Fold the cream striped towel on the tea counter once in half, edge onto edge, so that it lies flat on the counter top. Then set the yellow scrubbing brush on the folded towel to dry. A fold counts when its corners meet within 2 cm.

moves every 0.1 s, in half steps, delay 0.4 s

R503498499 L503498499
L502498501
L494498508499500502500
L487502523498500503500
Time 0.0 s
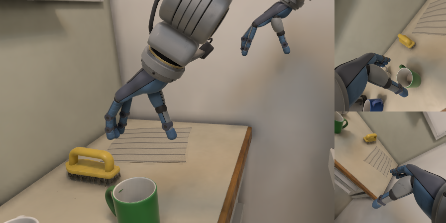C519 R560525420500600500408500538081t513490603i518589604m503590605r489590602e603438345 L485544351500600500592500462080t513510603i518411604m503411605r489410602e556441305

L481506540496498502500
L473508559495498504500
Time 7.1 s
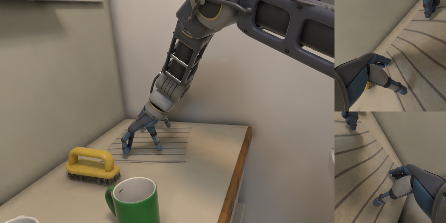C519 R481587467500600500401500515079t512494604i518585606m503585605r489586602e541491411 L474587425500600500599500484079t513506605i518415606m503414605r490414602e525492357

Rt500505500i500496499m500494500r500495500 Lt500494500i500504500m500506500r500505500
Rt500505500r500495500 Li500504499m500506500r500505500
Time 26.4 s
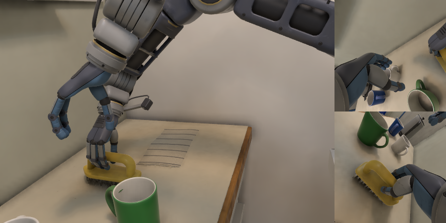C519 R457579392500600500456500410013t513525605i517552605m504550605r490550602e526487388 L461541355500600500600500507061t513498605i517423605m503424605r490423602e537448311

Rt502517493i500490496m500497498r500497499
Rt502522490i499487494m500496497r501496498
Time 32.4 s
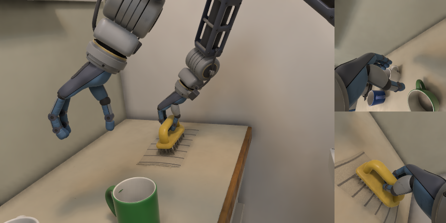C519 R495579437500600500404500529000t512533603i517546604m504541602r489542601e550465396 L461541356500600500600500507061t513498605i517423605m503424605r490423602e537448311

R501498498t500479501i500518501m500521503r500522501
Rt500486500m500518502
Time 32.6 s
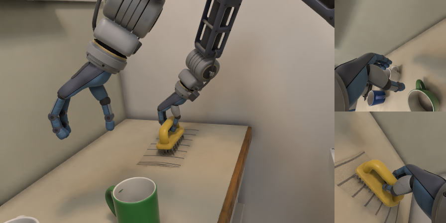C519 R495579437500600500404500529000t512531603i517547604m504541602r489543601e550466396 L461541356500600500600500507061t513498605i517423605m503424605r490423602e537448311

Rt500494500r501508500
Rm500504500
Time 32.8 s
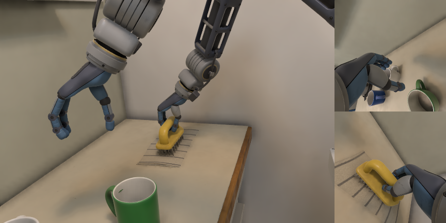C519 R495579437500600500404500529005t512529603i517550604m504544602r489545601e550466396 L461541356500600500600500507061t513498605i517423605m503424605r490423602e537448311

Rm500502500
hold
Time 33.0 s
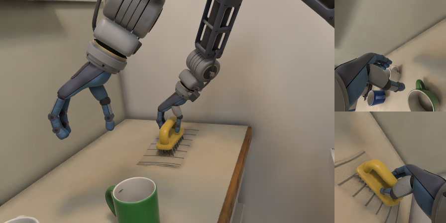C519 R495579437500600500404500529030t512517605i517562605m504557604r489560602e550466396 L461541356500600500600500507061t513498605i517423605m503424605r490423602e537448311

hold
hold
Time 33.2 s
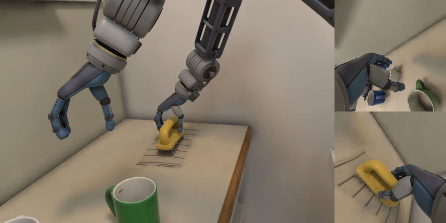C519 R495579437500600500404500529042t512511604i517567605m504566605r489567602e550466396 L461541356500600500600500507061t513498605i517423605m503424605r490423602e537448311

R503478499
R503456499
R504432498
R508420496t500494500i500506500m500506500r500506500
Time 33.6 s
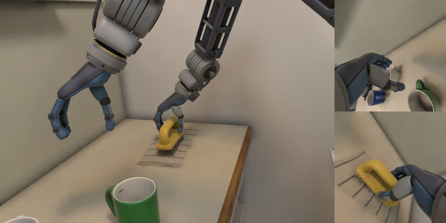C519 R495579437500600500404500529044t512511605i517568605m504567605r490568602e550466396 L461541356500600500600500507061t513498605i517423605m503424605r490423602e537448311

R523414491t500492500i500509500m500509500r500509500
R540418486
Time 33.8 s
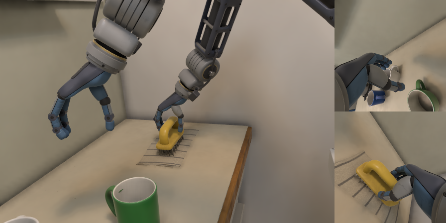C519 R495577437500600500404500529044t512511605i517568605m504567605r490568602e551465396 L461541356500600500600500507061t513498605i517423605m503424605r490423602e537448311

R549430484
R548444486
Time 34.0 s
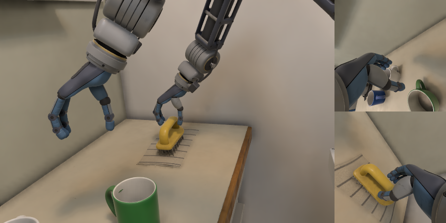C519 R495571437500600500404500529044t512511605i517568605m504567605r490568602e554461393 L461541356500600500600500507061t513498605i517423605m503424605r490423602e537448311

R539460488
R527472492
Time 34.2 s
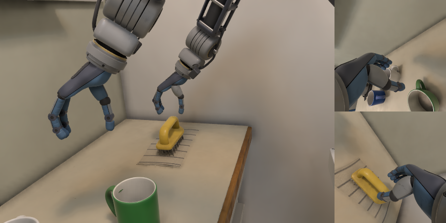C519 R497562436500600500404500529053t512506605i517573605m504572605r490573603e558456389 L461541356500600500600500507061t513498605i517423605m503424605r490423602e537448311

R513486494
hold
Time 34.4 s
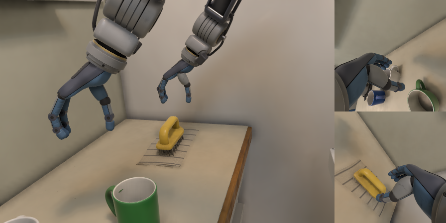C519 R502554435500600500404500529060t512503605i517576605m504576605r490576602e564451384 L461541356500600500600500507061t513498605i517423605m503424605r490423602e537448311

hold
R503498499
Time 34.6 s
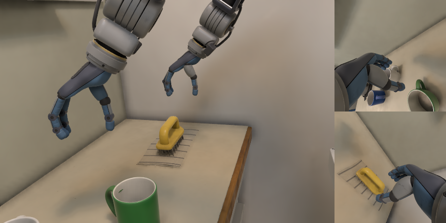C519 R506549434500600500404500529061t512503605i517576605m504576605r490576602e568448380 L461541355500600500600500507061t513498605i517423605m503424605r490423602e537448311

hold
hold
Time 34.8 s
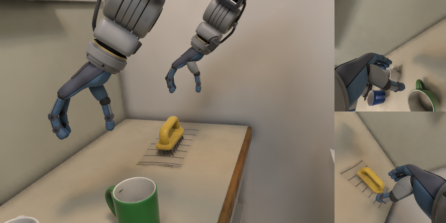C519 R508548433500600500404500529061t512503605i517576605m504576605r490576602e569447379 L461541356500600500600500507061t513498605i517423605m503424605r490423602e537448311

R501498498
hold
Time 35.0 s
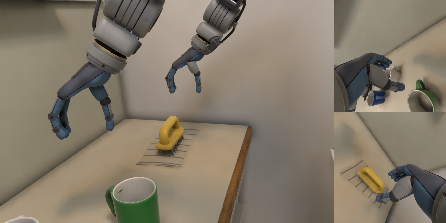C519 R508548433500600500404500529061t512503605i517576605m504576605r490576602e569447379 L461541356500600500600500507061t513498605i517423605m503424605r490423602e537448311

hold
hold
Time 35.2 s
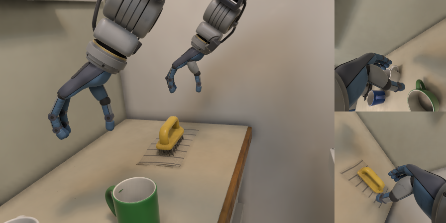C519 R508548433500600500404500529061t512503605i517576605m504576605r490576602e569447379 L461541356500600500600500507061t513498605i517423605m503424605r490423602e537448311

hold
hold
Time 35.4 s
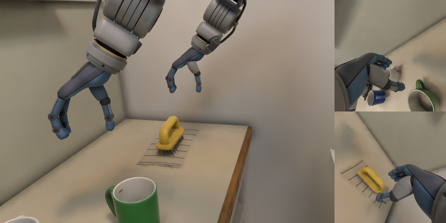C519 R508548433500600500404500529061t512503605i517576605m504576605r490576602e569447379 L461541356500600500600500507061t513498605i517423605m503424605r490423602e537448311

hold
hold
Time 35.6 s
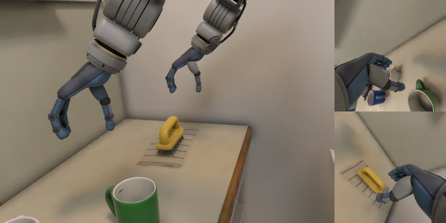C519 R508548433500600500404500529061t512503605i517576605m504576605r490576602e569447379 L461541356500600500600500507061t513498605i517423605m503424605r490423602e537448311

done
